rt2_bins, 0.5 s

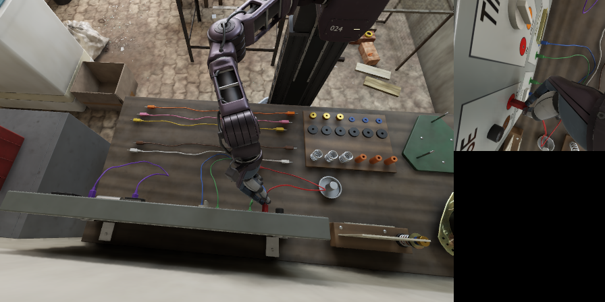R 674 -242 217, 57 71 -42, -1 -50 -86, 0, tips 9 34 104, 13 48 107, 5 37 54, -8 35 49, -18 35 44. Base. Camera 752 -312 739, -36 -6 -93, -9 100 -3

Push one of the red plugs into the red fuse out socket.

0 119 125 126 128 128 128 255 128 126 128 127 130 128 128 128 129 128 129 128 128 128 128 128 128 128
